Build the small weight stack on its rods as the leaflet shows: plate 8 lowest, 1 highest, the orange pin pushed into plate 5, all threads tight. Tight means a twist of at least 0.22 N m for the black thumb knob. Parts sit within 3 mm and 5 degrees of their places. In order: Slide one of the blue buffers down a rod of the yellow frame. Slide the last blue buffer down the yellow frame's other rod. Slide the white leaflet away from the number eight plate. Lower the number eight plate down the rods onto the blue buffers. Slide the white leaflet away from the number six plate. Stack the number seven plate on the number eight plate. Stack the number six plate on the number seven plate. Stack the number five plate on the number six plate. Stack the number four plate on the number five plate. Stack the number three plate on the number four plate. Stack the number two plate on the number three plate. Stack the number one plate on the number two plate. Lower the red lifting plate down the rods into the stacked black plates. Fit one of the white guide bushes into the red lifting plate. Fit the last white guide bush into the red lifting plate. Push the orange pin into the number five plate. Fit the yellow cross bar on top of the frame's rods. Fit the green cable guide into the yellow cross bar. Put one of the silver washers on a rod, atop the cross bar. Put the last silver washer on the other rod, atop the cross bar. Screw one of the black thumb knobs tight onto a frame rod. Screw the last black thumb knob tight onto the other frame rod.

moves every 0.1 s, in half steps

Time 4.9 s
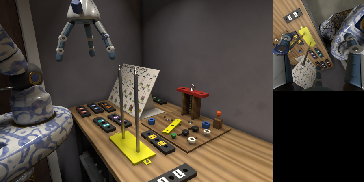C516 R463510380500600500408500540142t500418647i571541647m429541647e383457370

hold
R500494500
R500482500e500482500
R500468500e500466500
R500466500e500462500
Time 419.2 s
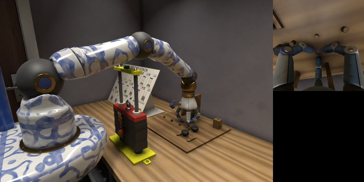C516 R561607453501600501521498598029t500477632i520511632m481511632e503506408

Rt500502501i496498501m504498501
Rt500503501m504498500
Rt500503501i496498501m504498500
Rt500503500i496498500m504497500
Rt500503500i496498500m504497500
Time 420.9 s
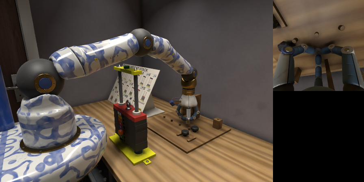C516 R561603453502600501520498598018t500481632i515508632m486508632e502503408

R498480499
R499476497
R494464494
R481442481500498500500e479436492
R465422469500494500500
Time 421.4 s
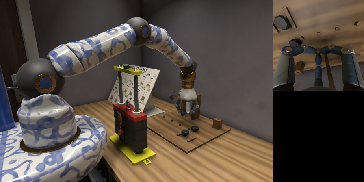C516 R558592450502600502519498598018t500481632i515508632m486508632e500494407

R450410455500494500500
R440404445499494502500
R436402440499492502500
R435402442499492502500
R435404442499492502500
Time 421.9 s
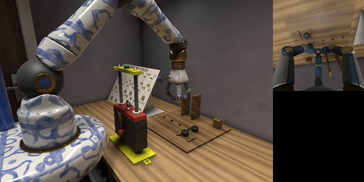C516 R542567436503600503512497599018t500481632i515508632m486508632e485465395

R436404440498492503500
R438404441498492503500
R437404443498494503500
R434406443498492503500
R433406441498492503500
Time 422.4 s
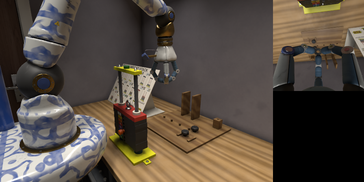C516 R525542420502600502505498600018t500481632i515508632m486508632e465447379

R431410437499492502500
R427416435499492502500
R426422434498492503500
R429430436498494503500
R438444444498494503500
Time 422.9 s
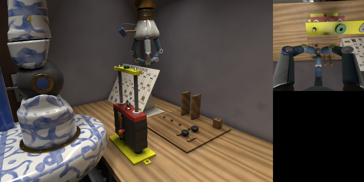C516 R506521403502600503498497600018t500481632i515508632m486508632e439440362

R447458452
R464474467498496503500
R479484480
R492494490
R498498496
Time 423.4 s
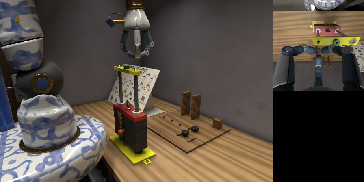C516 R499516397501600502496498600018t500481632i515508632m486508632e428440356

hold
hold
R497512498
R492524498
R490532497
R491534495
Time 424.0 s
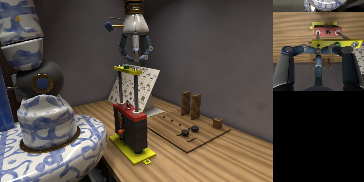C516 R498520396501600502496498600018t500481632i515508632m486508632e428440356

R495528497m505498497
R498522499
R500516500
R500512500
R500506500
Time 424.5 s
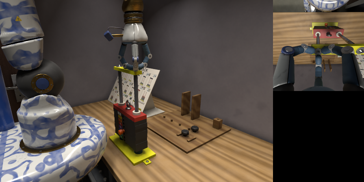C516 R497526396501600502496498600018t500481632i515508632m487508632e429440356

hold
hold
Rt500501499i498499499m502499498
Rt500499500i499500500m500499500
Ri501501500m499501500
Rt500498500i502501500m498501500
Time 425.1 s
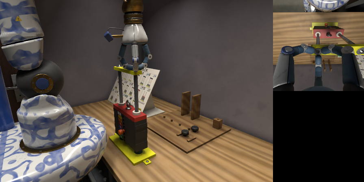C516 R497526396501600502496498600019t500480631i515508632m486508632e429440356

Rt500497500i503502500m497502500
Rt500497500i503502500m497502500
Rt500495500i505503500m494504500
Rt500496501
Ri503502501
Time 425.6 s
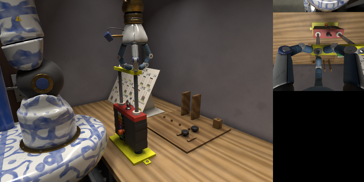C516 R497526396501600502496498600031t500475632i520511632m480512632e429440356

hold
Rt500499501
Rt500499501
hold
Ri501501500
R500502500501500498500t500498501
hold
Ri501501501
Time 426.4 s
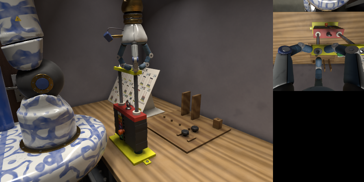C516 R497526396502600502496498600034t500474632i521513632m479513632e428440356

hold
R500492500t500492502i507504501m494503500
R502478501t500489503i509505501
R513456506500502500500t500494501i506503500
R531436514500506500500t500500499i502501500
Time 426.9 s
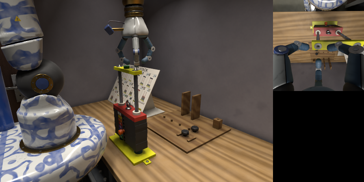C516 R499519397502600502497498600050t500465634i529517633m473515632e428440356

R548440525499510502500t500503498i499499499m499501500
R557462530499514502500
R565502532500516500500
R570550535500520500500
R570586535500522500500
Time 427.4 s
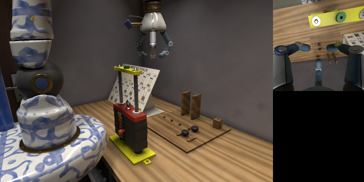C516 R515520405500600501512499599048t500468633i528516632m473516632e443440364

R565604532500520500500
R558612528501520498500
R555614529499520497500
R553616528499520497500
R553618528501518498500
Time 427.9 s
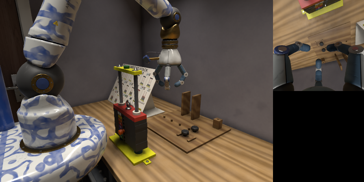C516 R530550413500600500530500595048t500468633i528516632m473516632e466447377

R553618528501518498500
R553616528501518498500
R553614528502518497500
R553614525502518497500
R547604524501518498500
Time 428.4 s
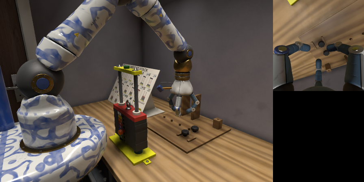C516 R544580420499600500545501589048t500468633i528516632m473516632e487464389

R539588521501514498500
R528564515501510498500
R518542509502506497500
R510522506502504497500
R505508503
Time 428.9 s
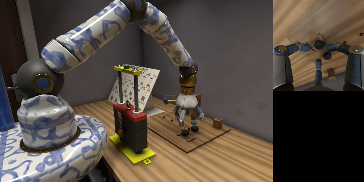C516 R550593423500600500552500586048t500468633i528516632m473516632e496476395

hold
hold
hold
R497510501
R496522502497500501500
R496536502
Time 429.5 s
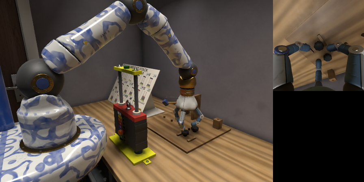C516 R550595423500600500552500586048t500468633i528516632m473516632e497478396

R496542502
R497536501
R500520500
R500510500
hold
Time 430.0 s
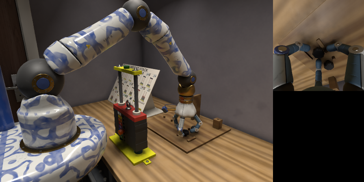C516 R549603424500600499552501586048t500468633i528516632m473516632e499482397

hold
hold
Rt500504500i496498500m504497500
hold
Ri496498500
Rt500502500i496498500m504498500
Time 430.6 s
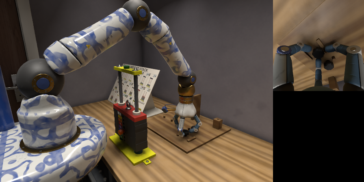C516 R549603424500600499552501586039t500472633i524514632m476514632e499482397

Rt500506500i496498500m504498500
Ri496498500m504498500
Ri496498500m504498500
Rt500498500i499499500m499500500
Rt500503497i494497496m506496496
Rt500509495i488493492m513492492
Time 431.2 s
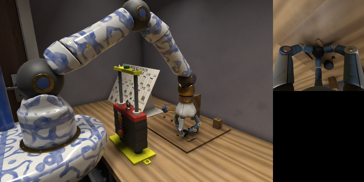C516 R549603424500600499552501586031t500476632i520511632m480511632e499482397

Rt500513493i484491489m517490488
Rm516491489
R500498500
R500494500
R500490500
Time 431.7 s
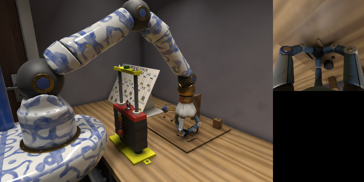C516 R550603424500600499552501586028t500477632i519511631m481511631e499482397

R500484500i485491490
R500478500
R498474499
R498470499
R497466501
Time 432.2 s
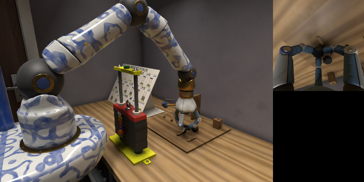C516 R549597424500600500552500586028t500477632i519511631m481511631e497478396

R489450507500494500500
R473424517500488500500
R457406528500480500500
R443396536499474502500
R437392539499472502500
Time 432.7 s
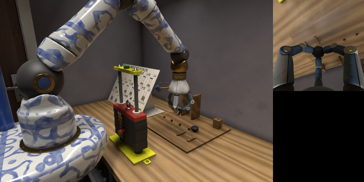C516 R541576429501600500539500592028t500477632i519511631m481511631e486465393

R436392540499472502500
R435394538499472502500
R429394532499468502500
R424396522499468502500
R417398510500468504500
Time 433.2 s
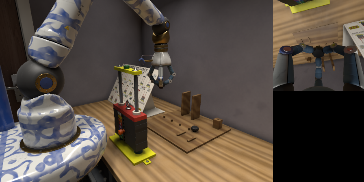C516 R523548438501600500513500599028t500477632i519511631m481511631e468451387

R412404495500468504500
R405412482499468502500
R400420468499468502500
R402430457498470503500
R412444456498472503500
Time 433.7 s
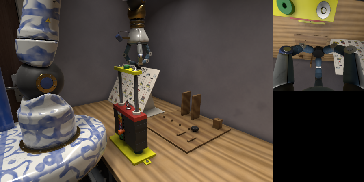C516 R498525431501600500484500599028t500477632i519511631m481511631e447441371

R425456457498478503500
R444468466499484502500
R464480478499490502500m515490490
R480490490498494503500
hold
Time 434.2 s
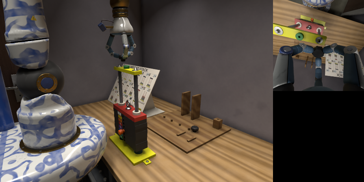C516 R484518424500600500471500596028t500477632i519511631m481511631e435440361

R500500500
hold
hold
R494502494
R488506488
